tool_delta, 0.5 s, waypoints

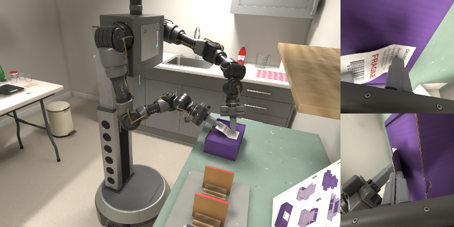R 257 524 942, 84 34 -42, -31 94 14, 0. L 329 540 913, 8 91 -41, 90 -24 -37, 0. Base. Camera 1491, 2 45 89, 100 -5 0

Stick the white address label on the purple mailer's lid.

R500500500500500500515 L500500501 B500500500
